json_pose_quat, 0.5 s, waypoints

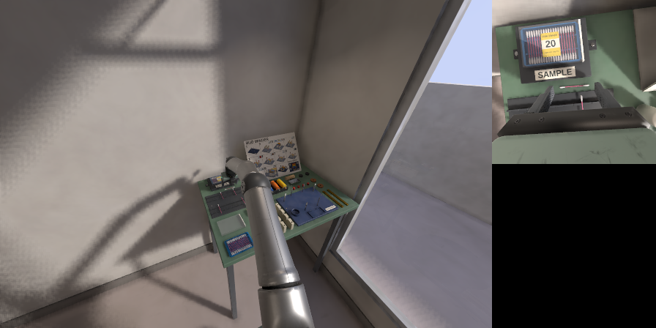R 819 -135 48, 39 -1 -92, -3 -100 0, 79. Base. Camera 14 113 719, 77 -35 -53, -41 -91 0
{"arm": {"position": [0.819, -0.135, 0.048], "rotation": [0.003, 0.980, -0.016, 0.201], "gripper": 0.079}, "base": [0.000, 0.000, 0.000]}

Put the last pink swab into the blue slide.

{"arm": {"position": [0.828, -0.135, 0.016], "rotation": [0.003, 0.980, -0.017, 0.200]}}
